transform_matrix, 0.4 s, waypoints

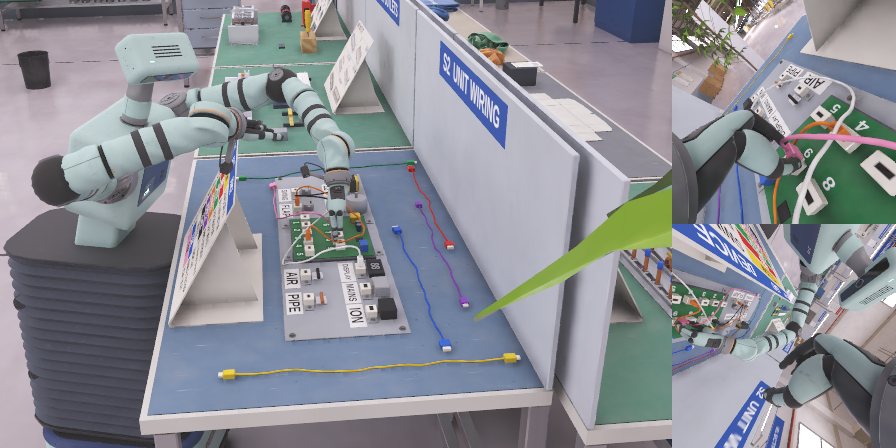R 510 -232 1151, 77 56 -31, -59 80 -4, 20, tips 13 17 104, 13 62 105, 6 37 63. L 604 -62 850, -1 0 -100, -26 97 0, 8, tips 13 -25 104, 13 -53 106, 5 -38 54. Base. Camera 907 -1742 1660, -16 89 -42, 99 17 -2
right matrix: -0.224 -0.595 0.772 0.510 -0.217 0.803 0.555 -0.232 -0.950 -0.043 -0.309 1.151; gripper: 0.020; thumb: 0.013 0.017 0.104; index: 0.013 0.062 0.105; middle: 0.006 0.037 0.063
left matrix: -0.966 -0.258 -0.008 0.604 -0.258 0.966 0.001 -0.062 0.007 0.003 -1.000 0.850; gripper: 0.008; thumb: 0.013 -0.025 0.104; index: 0.013 -0.053 0.106; middle: 0.005 -0.038 0.054
base: 0.000 0.000 0.000

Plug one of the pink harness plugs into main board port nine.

right matrix: -0.224 -0.595 0.772 0.510 -0.218 0.803 0.555 -0.232 -0.950 -0.044 -0.309 1.151
left matrix: -0.966 -0.259 -0.005 0.609 -0.259 0.966 0.001 -0.061 0.005 0.002 -1.000 0.851; gripper: 0.000; thumb: 0.013 -0.033 0.102; index: 0.014 -0.045 0.104
